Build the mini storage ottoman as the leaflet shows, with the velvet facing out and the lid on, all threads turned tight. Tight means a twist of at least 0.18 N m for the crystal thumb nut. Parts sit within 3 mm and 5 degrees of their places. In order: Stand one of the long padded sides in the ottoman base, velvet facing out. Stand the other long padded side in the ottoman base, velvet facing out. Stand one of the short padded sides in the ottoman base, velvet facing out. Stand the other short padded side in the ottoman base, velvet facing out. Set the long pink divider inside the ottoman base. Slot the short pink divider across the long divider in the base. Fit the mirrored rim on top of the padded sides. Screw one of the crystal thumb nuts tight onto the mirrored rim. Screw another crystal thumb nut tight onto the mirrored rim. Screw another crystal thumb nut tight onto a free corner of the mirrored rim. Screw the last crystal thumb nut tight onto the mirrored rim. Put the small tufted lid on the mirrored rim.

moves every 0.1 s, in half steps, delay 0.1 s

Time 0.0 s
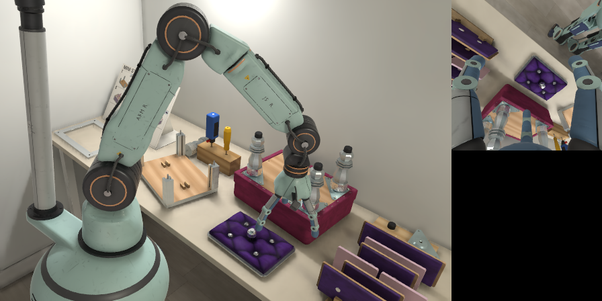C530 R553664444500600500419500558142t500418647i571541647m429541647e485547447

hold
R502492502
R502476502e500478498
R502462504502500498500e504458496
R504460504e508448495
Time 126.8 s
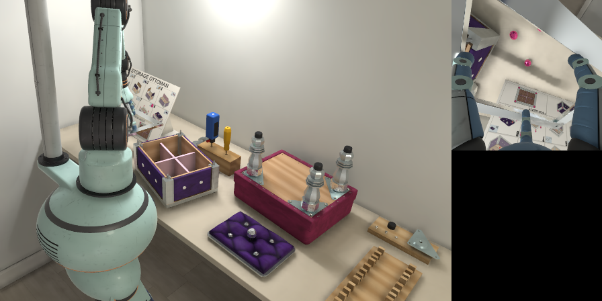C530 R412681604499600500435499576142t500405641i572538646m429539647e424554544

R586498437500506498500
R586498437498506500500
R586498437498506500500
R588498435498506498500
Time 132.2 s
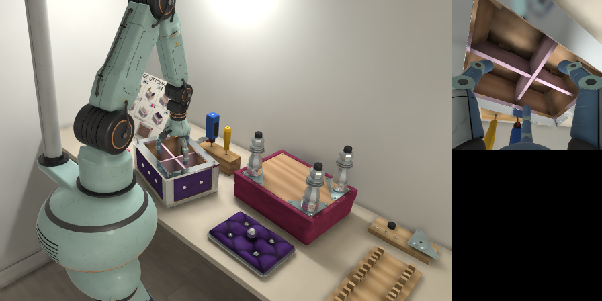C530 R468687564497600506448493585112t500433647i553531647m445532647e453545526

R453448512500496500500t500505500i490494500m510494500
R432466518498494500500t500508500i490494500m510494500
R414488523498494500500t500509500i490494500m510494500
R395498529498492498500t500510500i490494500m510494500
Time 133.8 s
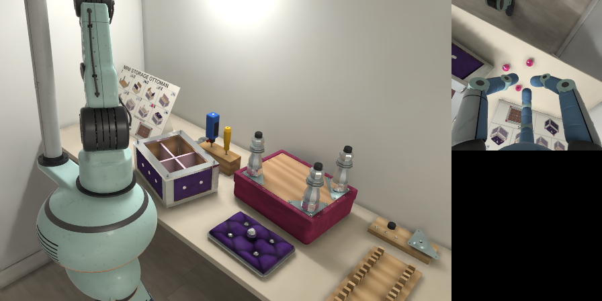C530 R390690585501600500431501572020t500477644i513508642m486508642e410555541

R500592500
R502574500
R500550500
R500524500
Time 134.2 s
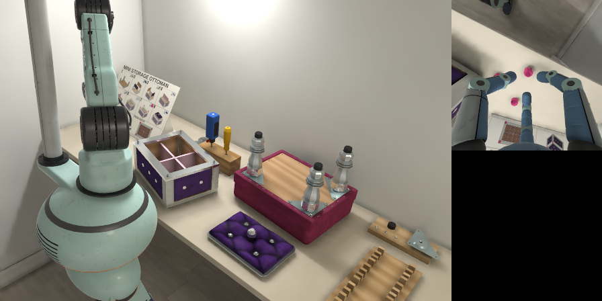C530 R390706585500600500431500572041t500471647i525514647m475514647e406565550

hold
hold
R501516506
R501536514
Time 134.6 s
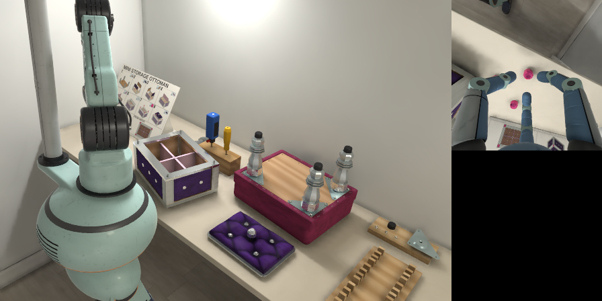C530 R390708586500600500431500572041t500471647i525514647m475514647e406567552

R501550516
R499554514
R499546508
R500534502
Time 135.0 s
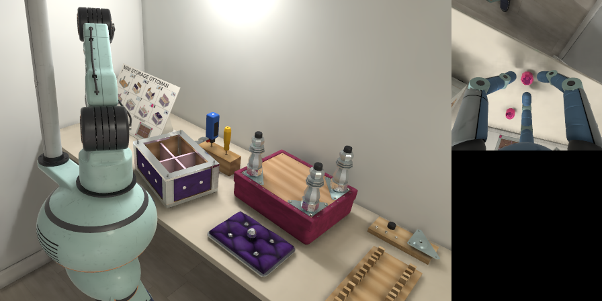C530 R390719589500600500431500572041t500471647i525514647m475514647e404576558

R500518500
R500506500
hold
hold
Rt500513500i490494500m510494500
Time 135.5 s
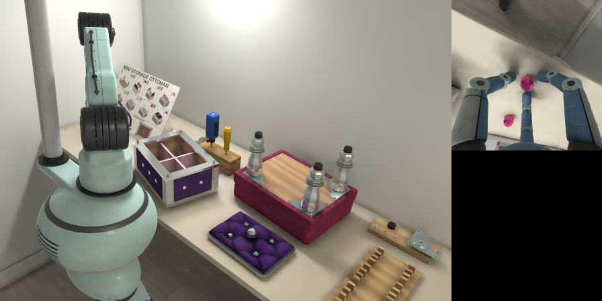C530 R390722589500600500431500572041t500471647i525514647m475514647e404578559

hold
Rt500509500i492496500m508496500
Rt500505498i494496498m506496498
Rt500509495i489493494m512493494
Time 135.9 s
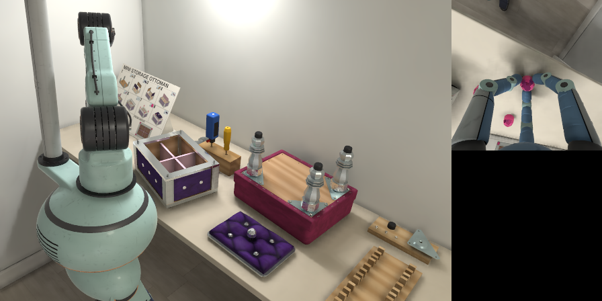C530 R390722589500600500431500572022t500482647i517510647m483510647e404578559

Rt500513493i483490490m517490490
hold
hold
R500476500i484492491
